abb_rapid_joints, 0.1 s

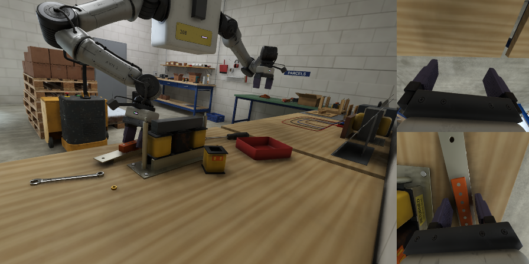R joints 33 60 -75 107 36 -74 -58, 384 -385 35, 12 -28 -95, -91 -41 0, 48. L joints -25 58 13 144 60 -104 39, 249 373 228, 0 0 -100, 0 -100 0, 94. Torso joints 528. Base. Camera 962 -583 252, -77 58 -27, 58 81 10
T_ROB_R: MoveAbsJ [33.5,60.3,-75.3,106.6,35.7,-74.3,-57.5], vmax, fine, tool0;
T_ROB_R: g_MoveTo 47.7;
T_ROB_L: MoveAbsJ [-25.3,58.0,12.6,143.8,60.1,-103.9,39.4], vmax, fine, tool0;
T_ROB_L: g_MoveTo 94.0;
Set_torso [527.5];
Set_base [0.0,0.0,0.0];

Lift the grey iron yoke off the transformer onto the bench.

T_ROB_R: MoveAbsJ [33.6,60.6,-75.2,107.1,35.9,-74.6,-57.5], vmax, fine, tool0;
Set_base [0.1,0.0,0.0];
